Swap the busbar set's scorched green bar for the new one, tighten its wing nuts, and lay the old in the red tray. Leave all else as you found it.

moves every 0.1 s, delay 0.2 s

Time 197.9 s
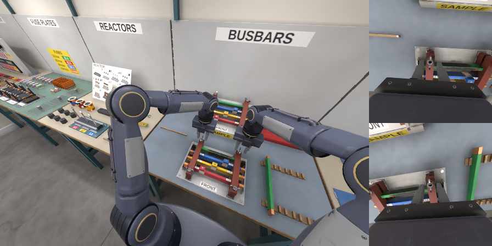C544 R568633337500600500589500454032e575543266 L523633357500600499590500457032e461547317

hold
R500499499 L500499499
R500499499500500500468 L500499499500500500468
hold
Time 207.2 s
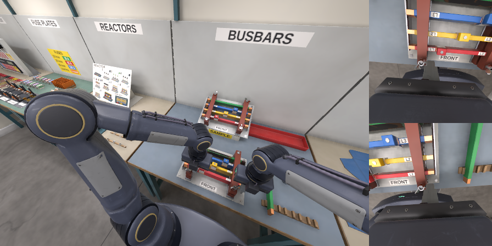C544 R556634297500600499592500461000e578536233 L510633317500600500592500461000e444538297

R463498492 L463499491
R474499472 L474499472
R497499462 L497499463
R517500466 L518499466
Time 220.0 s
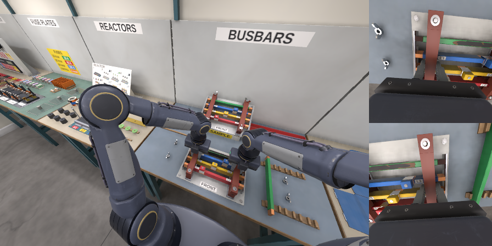C544 R560640316500600499592499461026e575538252 L513640336500600500592500460026e451542309

R500476499 L499476499
R501479498 L498479499
R504483497 L496483501
R510490495 L490490504
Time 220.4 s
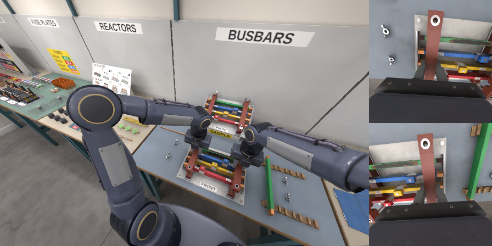C544 R560631316500600500592500461026e576537248 L513631336500600500592500460026e449540305

R517495493 L483494507
R525498488 L474498509
R530499486 L469499512
R533499485 L466499513
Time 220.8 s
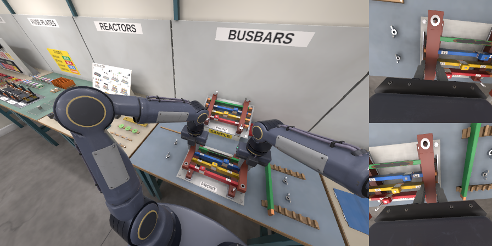C544 R566629313500600500592500461026e577536243 L507629338500600500592500460026e445540301

R531501486 L467499513
R525506488 L471499511
R519513491 L476499509
R511522494 L484499506
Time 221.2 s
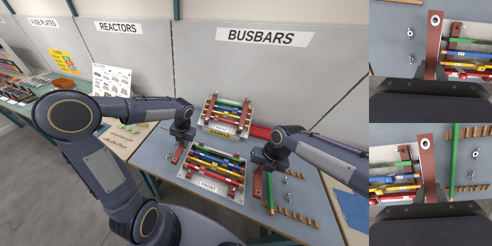C544 R579630308500600500592500461026e580536238 L494629344500600500592500460026e440539297

R505529497 L492499503
R501532499 L497499501
R500533499
R499527499
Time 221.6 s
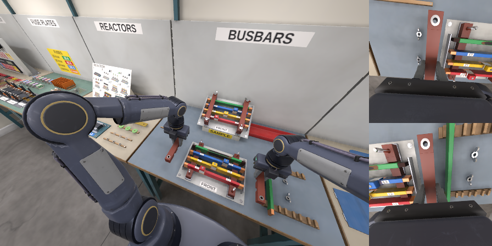C544 R582641307500600499592499461026e581537243 L489629346500600500592500460026e439539295

R499520499501500500500
R500514499
R500510499
R500505499
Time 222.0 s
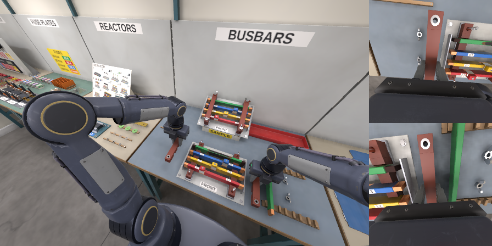C544 R582651306500600500592500461026e582539249 L489629346500600500592500460026e439539295

R500502499
hold
hold
R499500499500500500516
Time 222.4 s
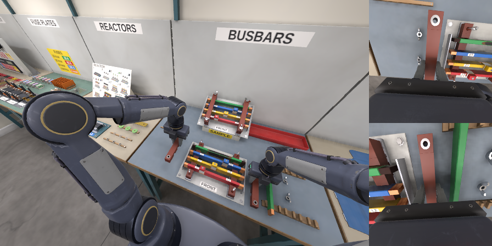C544 R582653306500600500592500461026e582539250 L489629346500600500592500460026e439539295

hold
hold
R500500499
hold
hold
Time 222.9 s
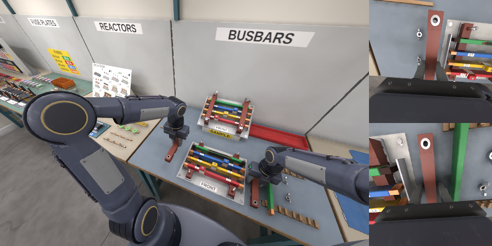C544 R582653306500600500592500461042e582539251 L489629346500600500592500460026e439539295

hold
R500491499
R499481500501499500486
R497465502501497500500
R493454505500492500500
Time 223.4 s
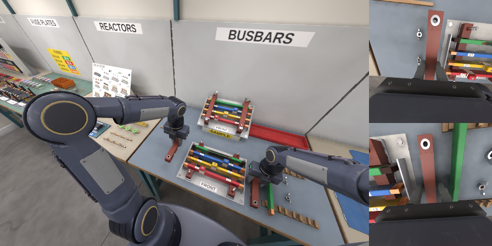C544 R582650306500600500592500461042e582539248 L489629346500600500592500460026e439539295

R484455512500482500500
R474464520500471500500
R465480529500460500500
R457492536499451500500
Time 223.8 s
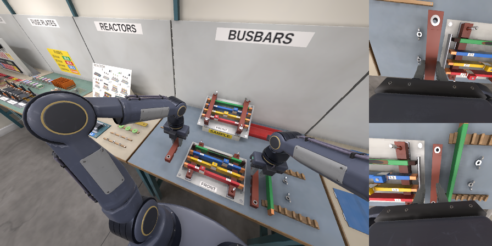C544 R576633312500600501599500484028e580537242 L489629346500600500592500460026e439539295

R452499539500446500500
R451500539500445500500
R454499537501448500500
R459500533501453500500
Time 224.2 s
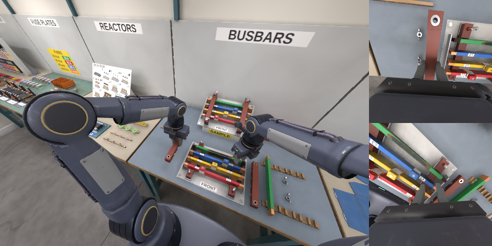C544 R557631327500600500584500554028e578540258 L489629346500600500592500460026e439539295

R469503525501463501500
R478506517500474501500
R489510509500486500500
R495513503
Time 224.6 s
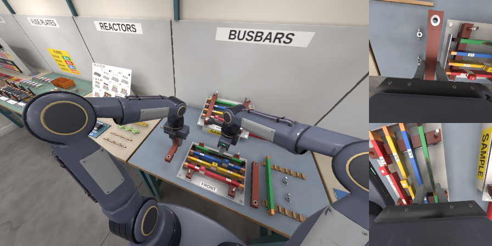C544 R544632338500600500544500590028e575546271 L489629346500600500592500460026e439539295

R499510500501499500500
R501505499
hold
hold
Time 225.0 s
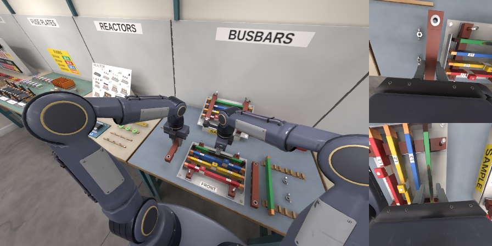C544 R542636340500600500539500592028e574547274 L489629346500600500592500460026e439539295

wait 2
R500504499
R500509498
R501517498
R501521499
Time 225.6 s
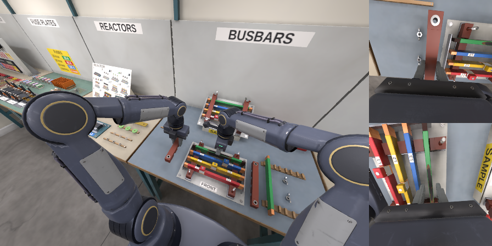C544 R542638340500600500539500592028e574548275 L489629346500600500592500460026e439539295

R500518499
R500511499
hold
R500501499
